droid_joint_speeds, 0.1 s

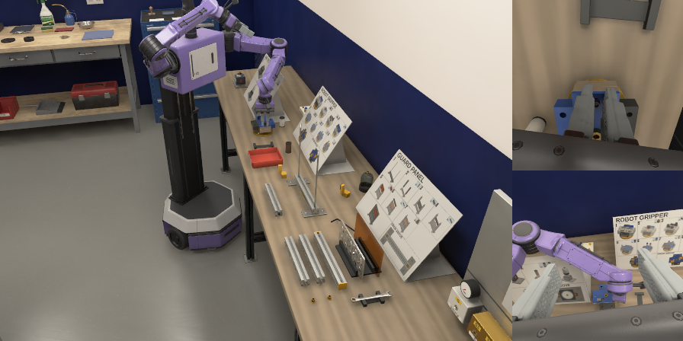R joints 130 39 101 116 86 69 18, 389 48 560, 47 67 -57, 82 -57 0, 94. L joints 85 33 77 103 56 90 -6, 460 85 86, 0 0 -100, -77 -64 1, 15. Torso joints 814. Base. Camera 1741 -1558 1138, -53 65 -54, 78 63 -2

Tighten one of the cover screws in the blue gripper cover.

[0.00, 0.00, 0.00, 0.00, 0.00, 0.00, 0.00, 0.00, 0.02, 0.00, -0.02, 0.00, 0.02, -0.02, 0.07, 0.85, 0.000, 0.000, 0.000, 0.00]
